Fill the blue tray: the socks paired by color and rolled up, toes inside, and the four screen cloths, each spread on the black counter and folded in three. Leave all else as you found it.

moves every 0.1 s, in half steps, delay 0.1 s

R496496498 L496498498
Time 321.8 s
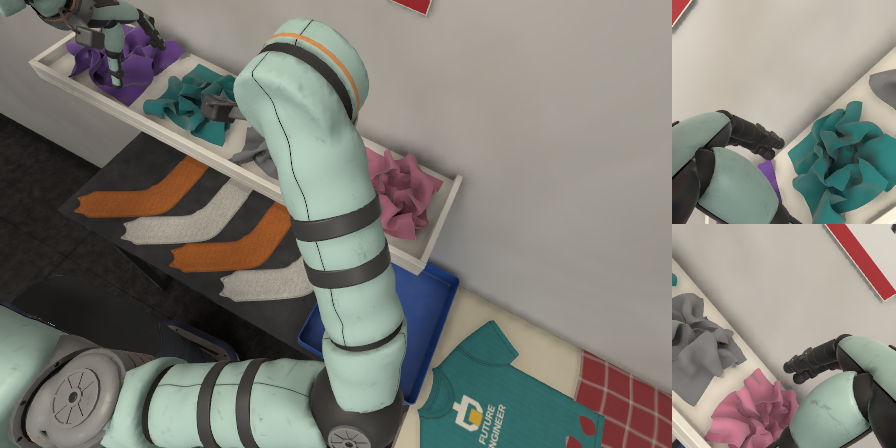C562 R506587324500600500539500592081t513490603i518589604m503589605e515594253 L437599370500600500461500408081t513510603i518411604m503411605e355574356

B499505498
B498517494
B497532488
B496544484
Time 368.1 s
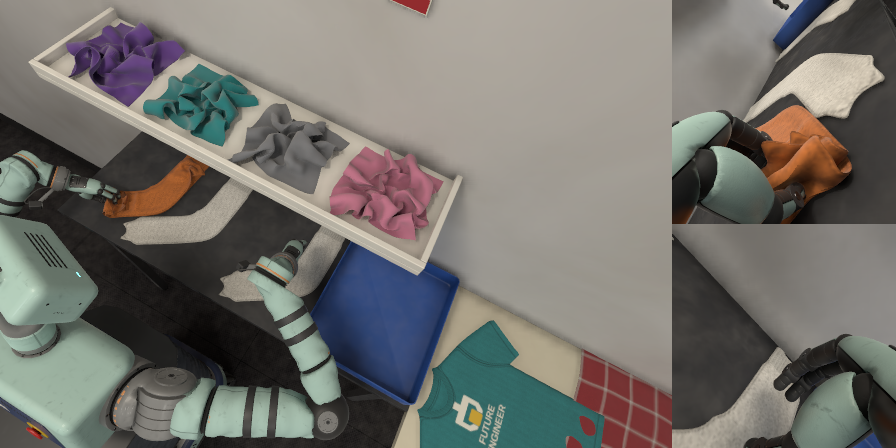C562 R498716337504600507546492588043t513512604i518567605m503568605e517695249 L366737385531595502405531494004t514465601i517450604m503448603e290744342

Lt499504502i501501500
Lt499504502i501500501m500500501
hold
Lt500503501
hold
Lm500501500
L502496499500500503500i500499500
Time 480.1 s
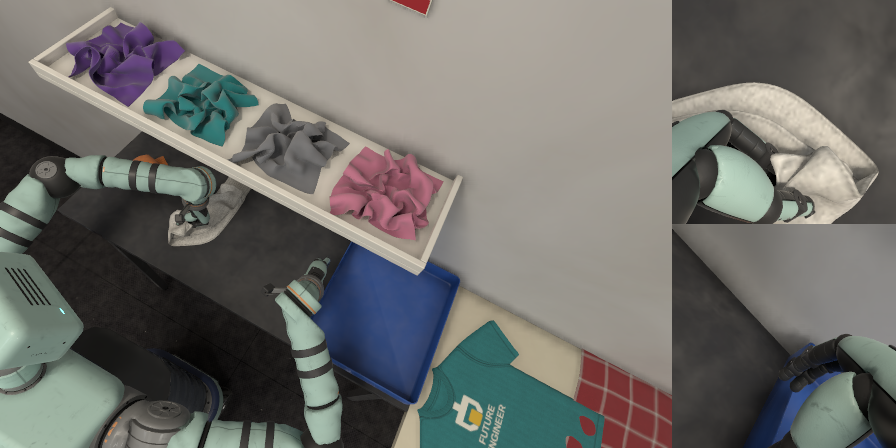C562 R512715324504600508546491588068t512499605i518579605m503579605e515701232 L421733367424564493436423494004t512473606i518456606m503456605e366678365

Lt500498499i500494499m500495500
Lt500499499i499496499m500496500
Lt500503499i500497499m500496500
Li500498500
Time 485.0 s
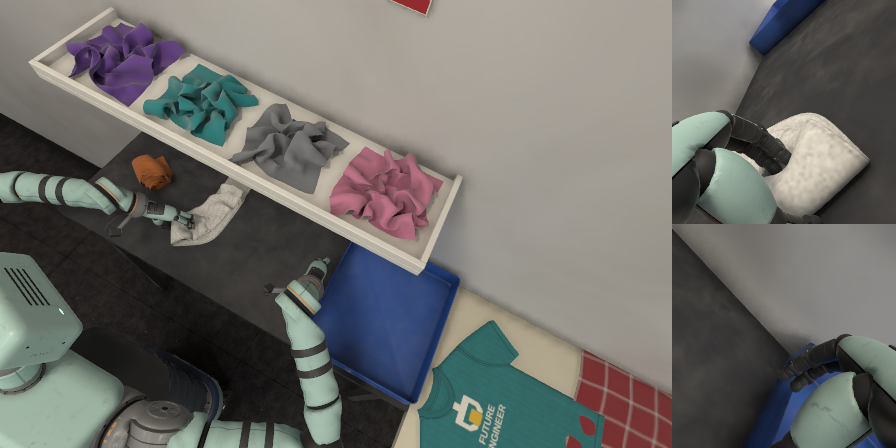C562 R512715324504600508546491588068t512499605i518579605m503579605e515701232 L417737367520598501402520491044t513488604i518432605m503432605e311701367

L502498499501500492500t500496500i500505500m500505500
L503498500501500492500t500496500i500505500m500505500
L504498499501500489500i500505500m500505500
L502498499503500485500t500497500i500505500m500505500
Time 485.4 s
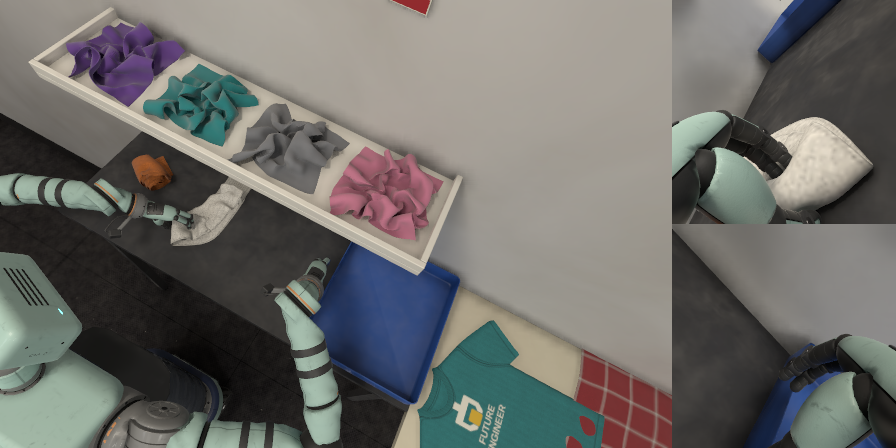C562 R512715324504600508546491588068t512499605i518579605m503579605e515701232 L418737367527596502404527491033t513484604i518438605m503438605e310704366

L502498499503500485500t500497500i500504500m500505500
L502498499503500485500t500497500i500505500m500505500
L502498499501500483500t500496500
L502496499500500484500i500505500m500505500
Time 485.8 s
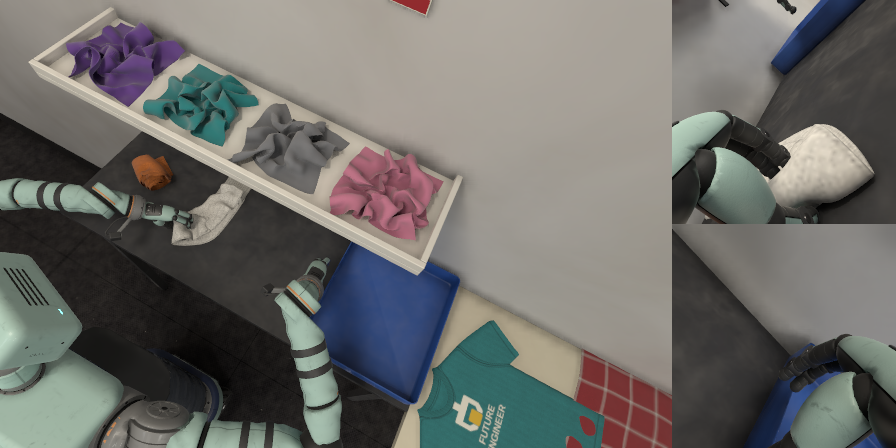C562 R512715324504600508546491588068t512499605i518579605m503579605e515701232 L419736367538592504408538492025t512481604i518443605m503444605e307708364

L502496499500500494500t500496500
L502496499500500503500t500496500i500505500m500505500
L502496499500500506500t500496500
L502496499500500506500t500493500i500506500m500505500
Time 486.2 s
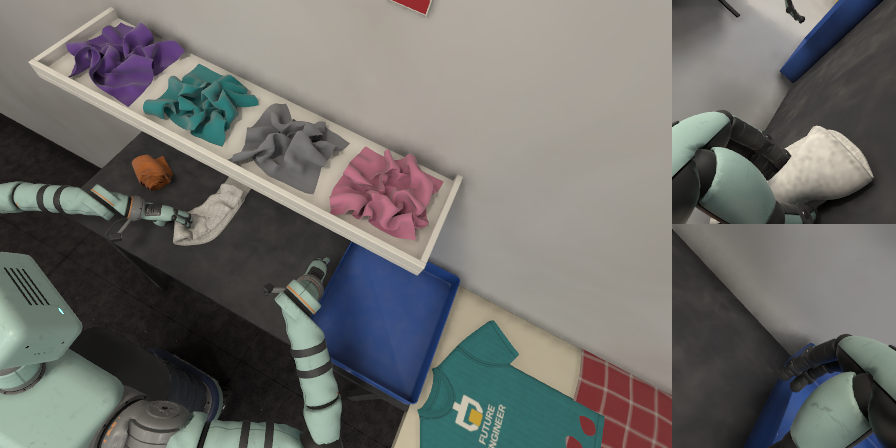C562 R512715324504600508546491588068t512499605i518579605m503579605e515701232 L419736367540591504409541492018t512478604i518447606m503448606e307708364

L502494499500500506500t500495500
L502494499500500506500t500495500i500506499m500506499
L502496499500500506500t501494500i500508499m500507499
L500496497500500506500
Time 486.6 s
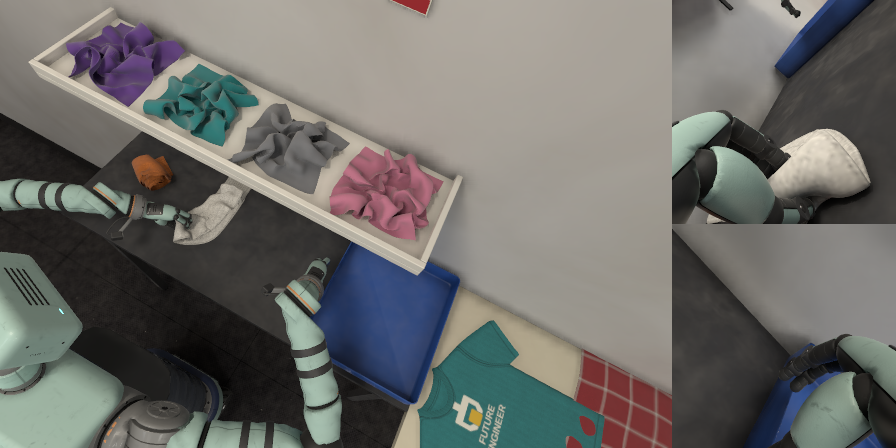C562 R512715324504600508546491588068t512499605i518579605m503579605e515701232 L420736367536593503407536492011t512475605i518452606m503452606e309707365

Lt501497499i500507499m500506499
L499496498i499508498m500507499
Li499504499m500507499
hold
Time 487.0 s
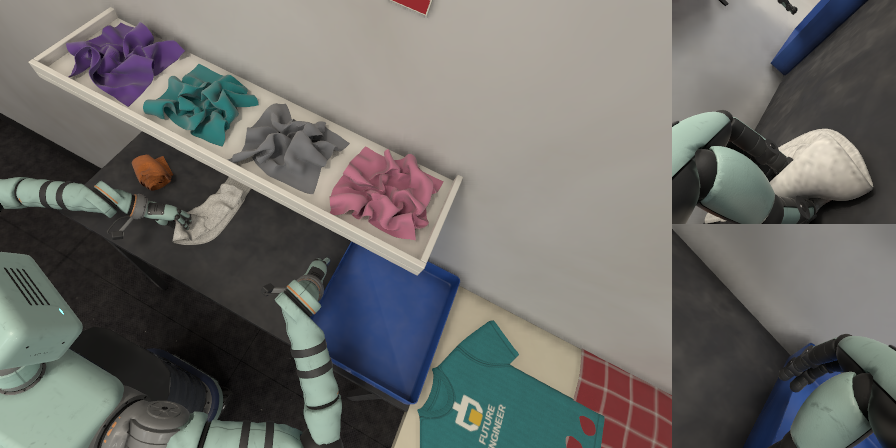C562 R512715324504600508546491588068t512499605i518579605m503579605e515701232 L420735367534594503407535492009t512477605i518456606m503456607e310706366

Lt501490498i499505498m501503498
Lt501488498i499506498
hold
hold
